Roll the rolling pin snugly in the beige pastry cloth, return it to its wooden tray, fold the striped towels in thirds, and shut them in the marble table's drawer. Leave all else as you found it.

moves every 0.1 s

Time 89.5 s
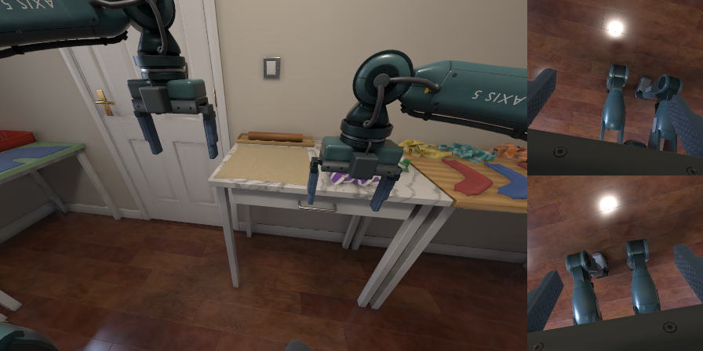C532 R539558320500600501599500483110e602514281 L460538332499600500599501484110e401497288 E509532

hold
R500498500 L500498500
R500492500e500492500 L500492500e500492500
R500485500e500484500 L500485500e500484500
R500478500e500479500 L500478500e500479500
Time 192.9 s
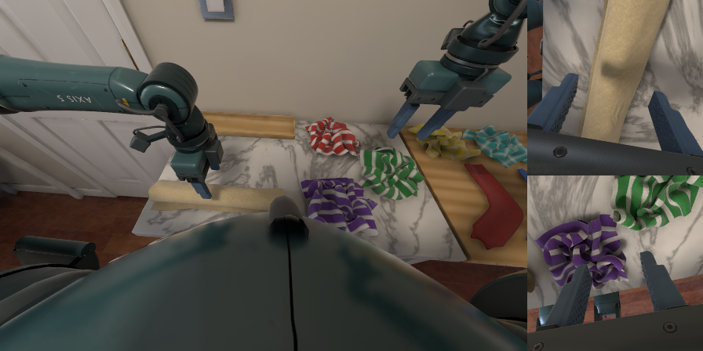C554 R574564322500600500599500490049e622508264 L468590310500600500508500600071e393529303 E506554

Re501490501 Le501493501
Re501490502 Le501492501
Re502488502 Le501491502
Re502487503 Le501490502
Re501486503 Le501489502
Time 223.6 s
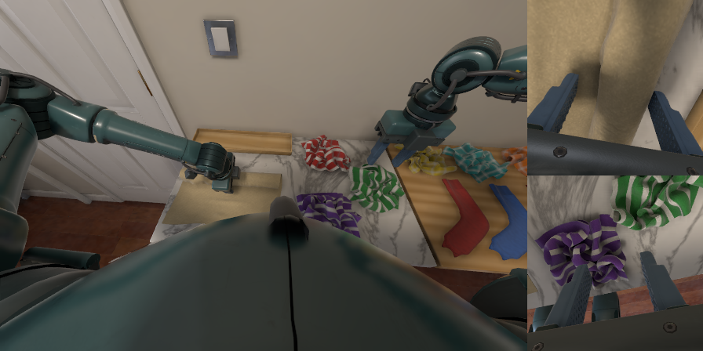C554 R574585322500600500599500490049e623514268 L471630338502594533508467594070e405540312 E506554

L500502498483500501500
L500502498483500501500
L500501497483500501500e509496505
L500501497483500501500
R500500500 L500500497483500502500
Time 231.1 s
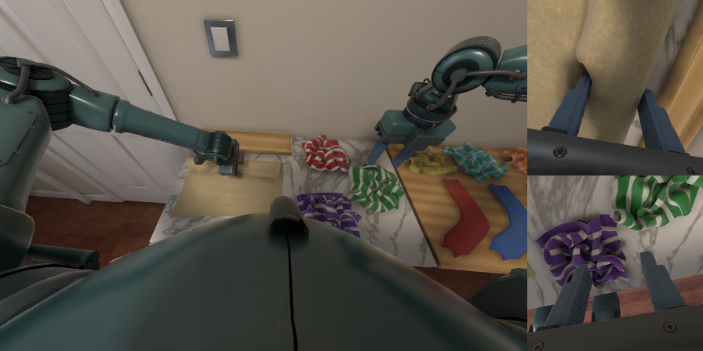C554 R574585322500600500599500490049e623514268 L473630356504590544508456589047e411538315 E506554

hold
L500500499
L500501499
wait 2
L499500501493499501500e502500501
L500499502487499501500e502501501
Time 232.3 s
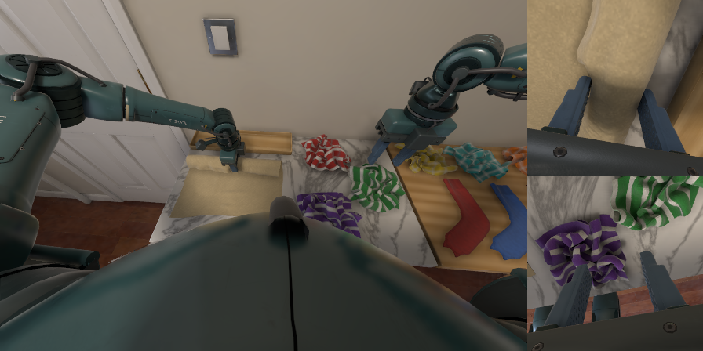C554 R574584322500600500599500490049e623514267 L473630357501599515508485598047e416538317 E506554

L500500502485500501500
L500500502485500501500
L500499502486500502500
L500500503486501502500
L500500503485501501500
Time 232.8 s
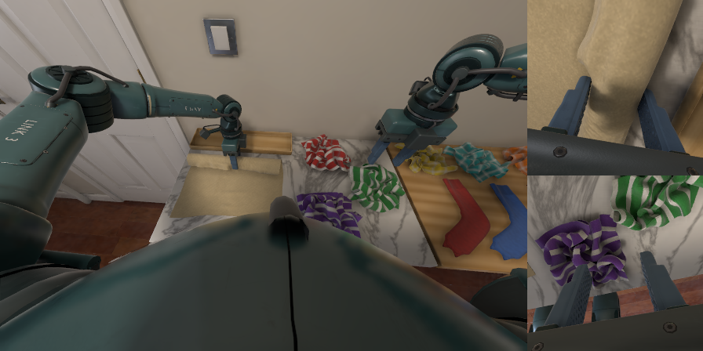C554 R574584322500600500599500490049e623514267 L473630359498599488508512599047e424543320 E506554

L500500502485500501500
L501500502487500501500
L501500501492500501500
hold
hold
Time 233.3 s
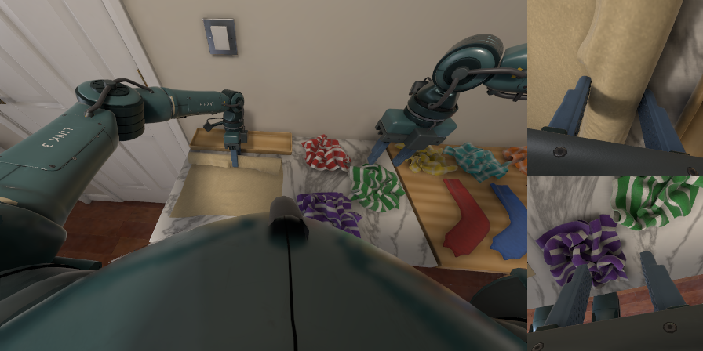C554 R574584322500600500599500490049e623514268 L473630359497595470508530595047e433548321 E506554

hold
hold
hold
R485507503502500500497
R471514506505500500494
R463516508506500499500
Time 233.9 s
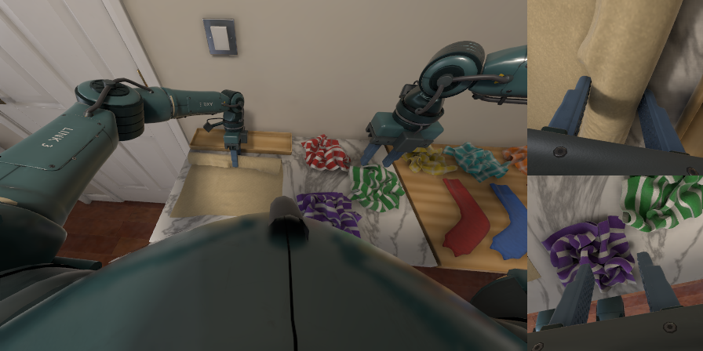C554 R568587323501600503599500490043e620514272 L473630359497595470508530595047e433548321 E506554

R464516508506500499496e481495527
R464516508506500500500e477495528
R465516508506499500496
R464516508506499500500
R464516508506500500496
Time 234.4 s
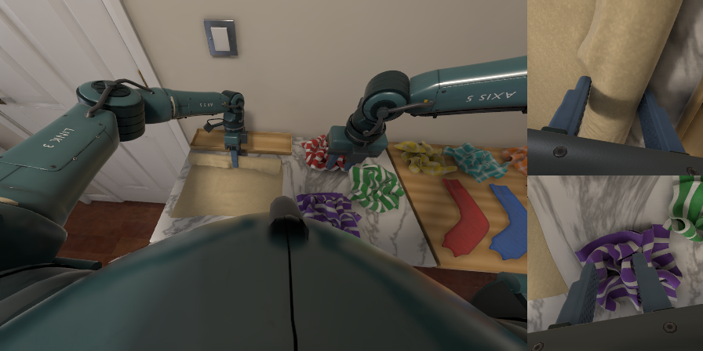C554 R549596328502599514600500491035e608513286 L473630359497595470508530595047e433548321 E506554

R465516508506500499500
R465516508506500499496
R464516508506500500500
R464516508506499500497
R464516508506499500500e465507520
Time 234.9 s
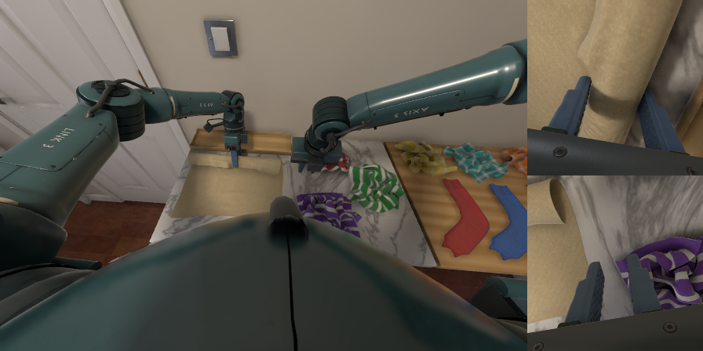C554 R529605332503597524600499491024e592517300 L473630359497595470508530595047e433548321 E506554

R465515508506500500496
R465515508506500499500
R466516508506499499500
R476518507504499500500
R487519505502500501497
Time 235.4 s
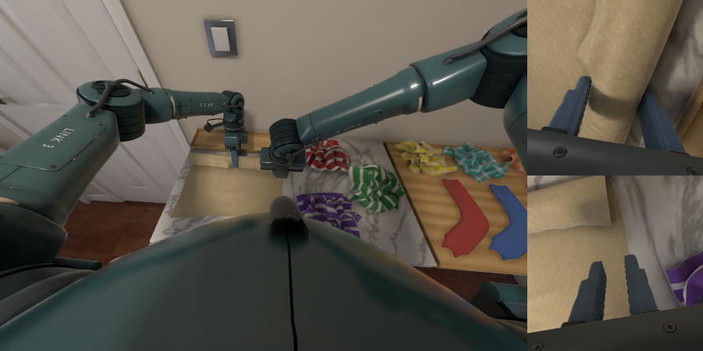C554 R512614336504594534600499492020e574523308 L473630359497595470508530595047e433548321 E506554

R494520504
R494521505
R493521505
R493520504
R493520504
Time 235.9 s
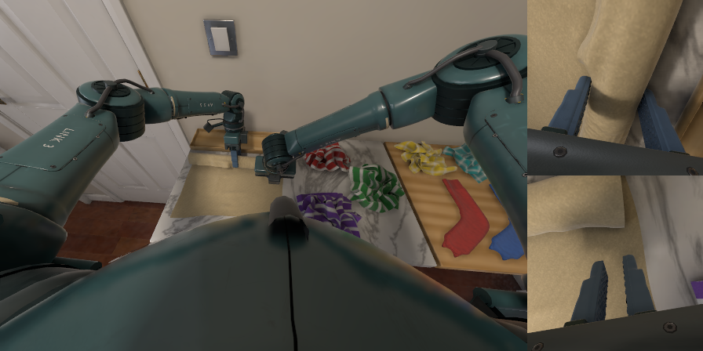C554 R509625339503594534600500492017e568531310 L473630359497595470508530595047e433548321 E506554

R494519505500500500497
R496515504
R499511504
R500508503
R500507504
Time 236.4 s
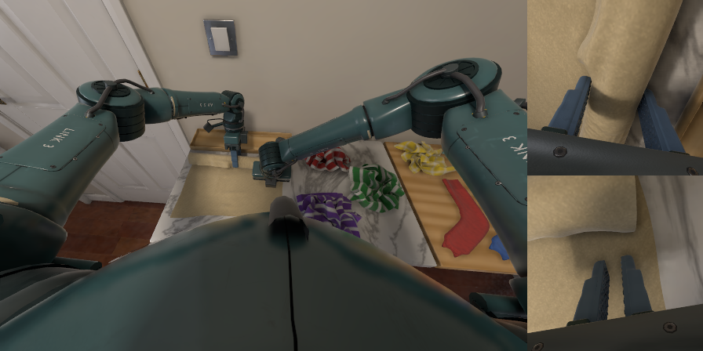C554 R507632341503594534600499492014e565537310 L473630359497595470508530595047e433548321 E506554

R500504506
R501501508
R501500509
R501500509
R500500509
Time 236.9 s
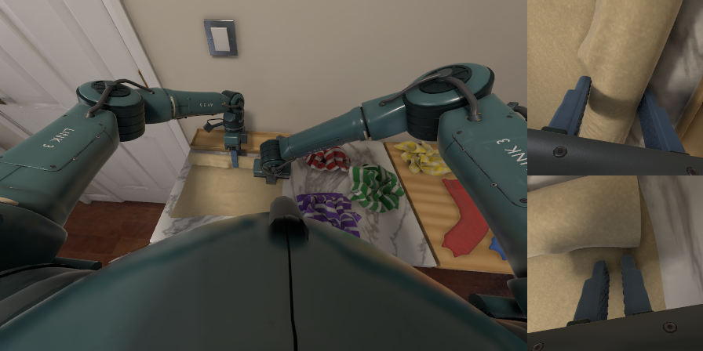C554 R507633345503594534600500492014e565538310 L473630359497595470508530595047e433548321 E506554

R500500509
R501500509
R501500508
R501500506
R500500502
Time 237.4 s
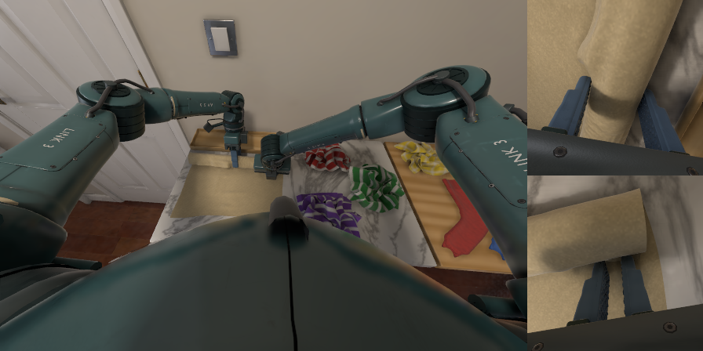C554 R508633349503594534600499492014e564539310 L473630359497595470508530595047e433548321 E506554

hold
hold
R500500497
R500499494
R500499492
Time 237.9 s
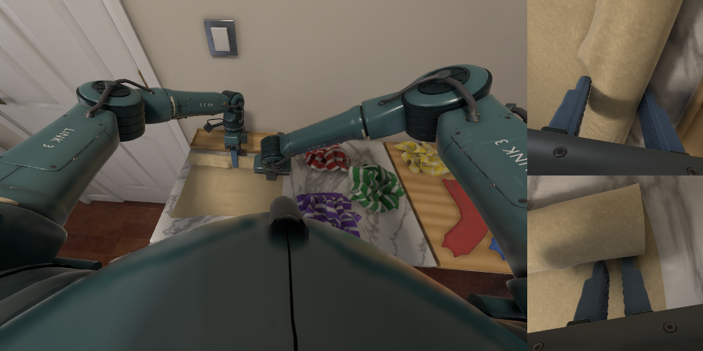C554 R508633347503594534600500492014e565539310 L473630359497595470508530595047e433548321 E506554

R499499492
R499500492
R500498492
R503489493
R506480493e507482499
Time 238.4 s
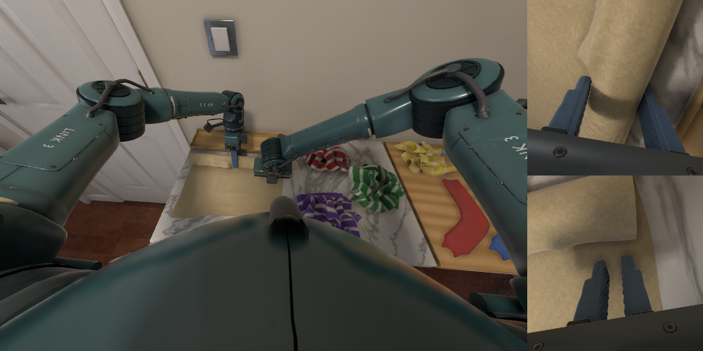C554 R508630343503594534600500492014e566537310 L473630359497595470508530595047e433548321 E506554

R508476493
R511476493501500500518
R519477492504500499500
R530479492509500499535
R535481491511500499500
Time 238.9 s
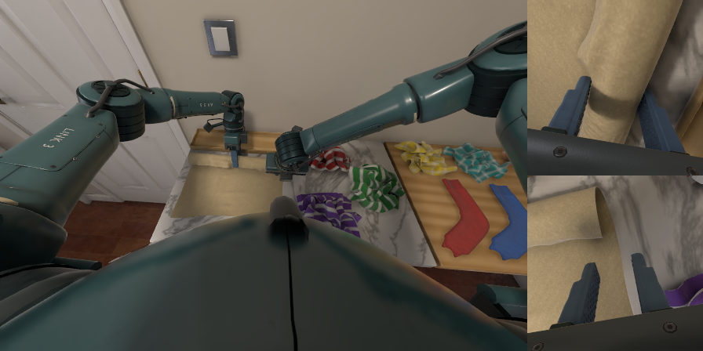C554 R518618339504590543600500492037e575525308 L473630359497595470508530595047e433548321 E506554

R533482491511500499500
R520489494507500499500
R507496498
hold
hold
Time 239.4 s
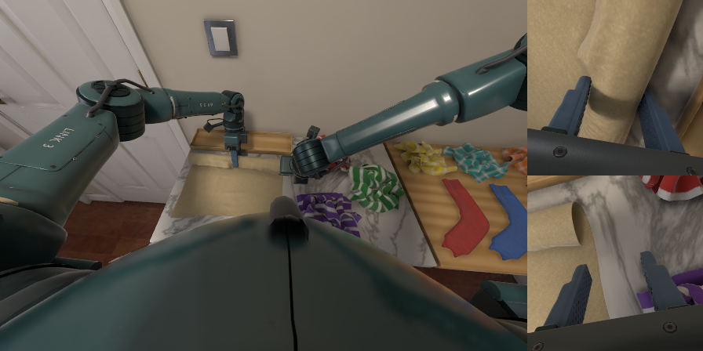C554 R525614337504587550600500492050e583521305 L473630359497595470508530595047e433548321 E506554

L499500499506500500500
L499500498512500499500
L499499498515500498500
L499499498515500499500
L500499497515500499500
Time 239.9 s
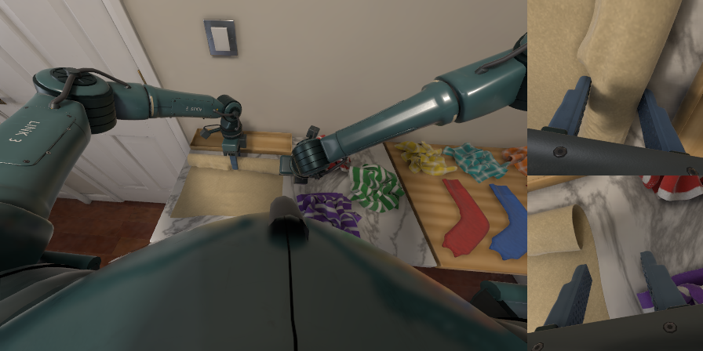C554 R525614337504587550600500492050e583521305 L473630359498599489508511599047e423543319 E506554

L500499497516500498500
L500499498515500498500
L499499498515500499500
L499499497515500499500
L500499497515500498500
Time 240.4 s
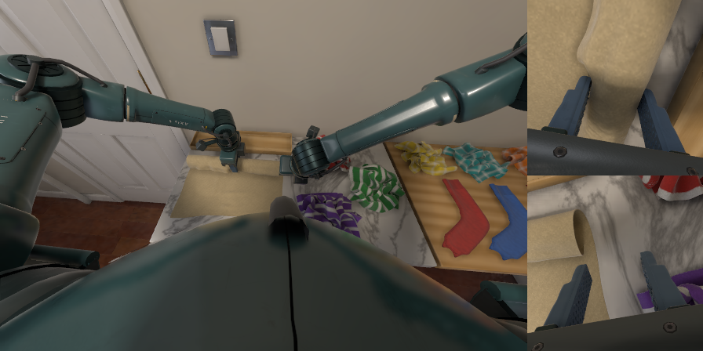C554 R525614337504587550600500492050e583522305 L472630357501598521509479597047e415538317 E506554

L500499497514499498500e492494497
L500498497514499499500
L500498497515500499500
L499499498516500499500
L499499498515500499500
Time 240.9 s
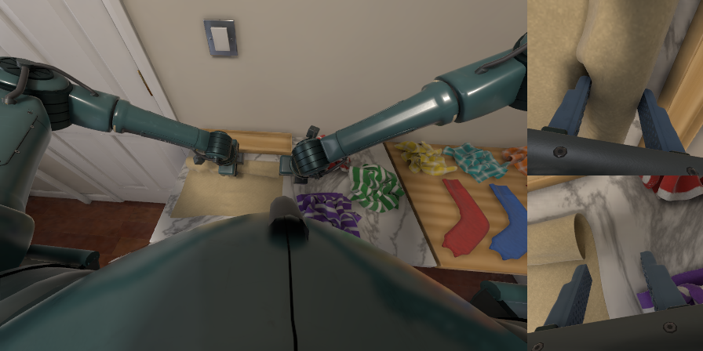C554 R525614337504587550600500492050e583522305 L472630356503588546507453588047e411538315 E506554

L500499498514500499500
L500498499509500499500
L500498500504500499500
L500499500
hold
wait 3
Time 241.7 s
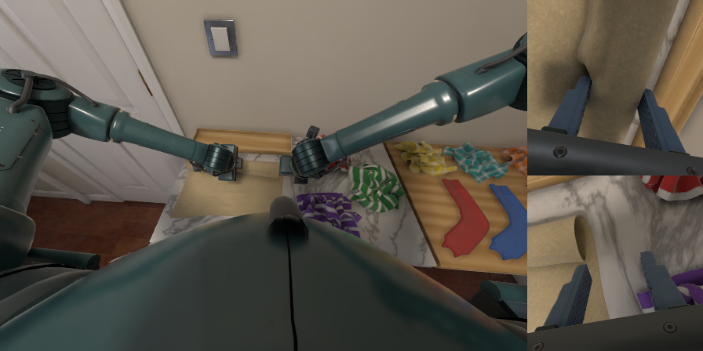C554 R525614337505587550600500492050e583522305 L472630355505583556507444583047e409541314 E506554

L500500500500500500510
L500499500500500500503
L500499500500500500514
L499499500
L499497501500500500518
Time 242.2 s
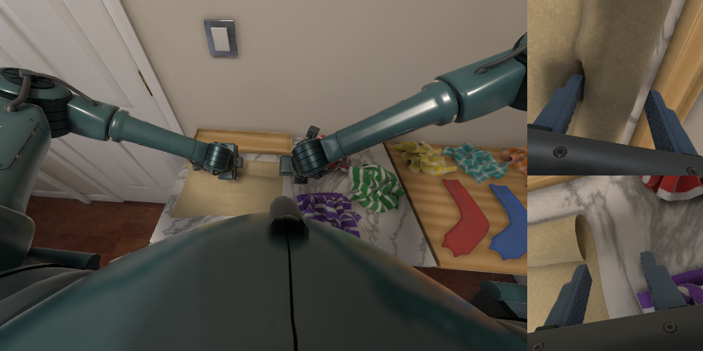C554 R525614337504587550600500492050e583522305 L472629356505583556507444582066e409541314 E506554

L500497500
L500498500500500500515
L500496501
L499496500500500500506e502494501
L499493496499500501500e499492500
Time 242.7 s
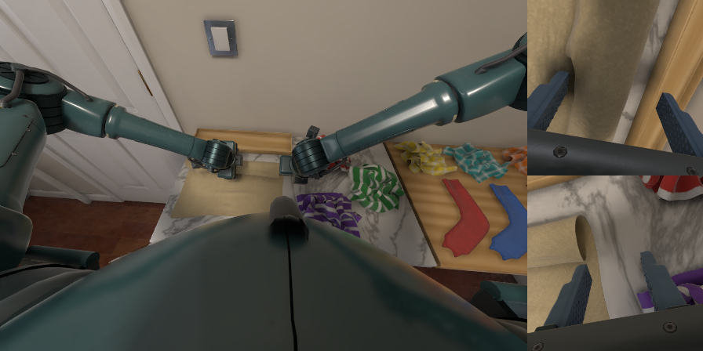C554 R525614337505587550600499492050e583521305 L472626356505583556507444582087e409539314 E506554

L499490491498500501503e497491499
L499489488498500500500
L498488489497500500500
L496483491495500500500
L494476493493500501500
